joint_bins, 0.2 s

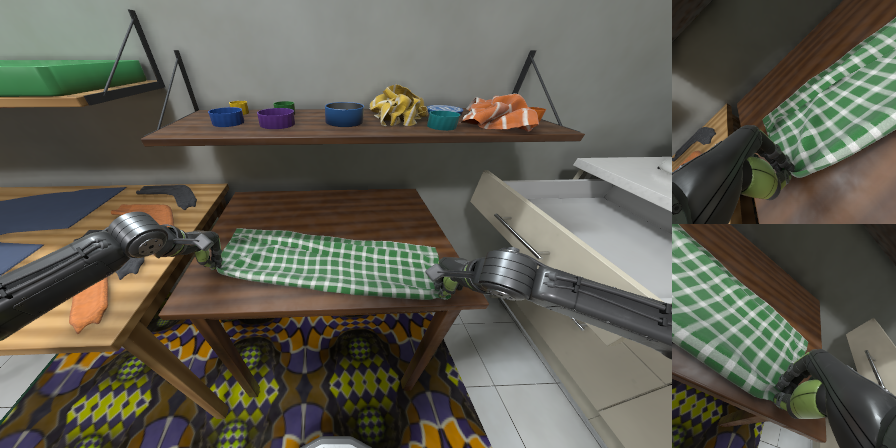R joints 68 69 -78 127 45 -72 67, 443 -264 766, 0 0 -100, 100 -7 0, 0, tips 16 42 125, 22 56 125, 5 58 125, -13 52 122, -27 54 109. L joints 61 68 -61 108 61 -62 34, 511 325 788, 0 0 -100, -99 11 0, 0, tips 12 -43 122, 21 -51 126, 4 -52 125, -12 -47 122, -27 -49 109. Torso joints 262. Base. Head 0 38. Camera 106 1 1244, 79 0 -62, 0 -100 0

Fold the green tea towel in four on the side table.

131 128 130 128 132 126 126 0 128 128 128 128 128 128 128 128 128 128 128 128 128 128 128 129 128 129 129 128 126 129 0 128 128 128 128 128 128 128 128 128 128 128 128 128 128 128 128 128 128 128 128 128
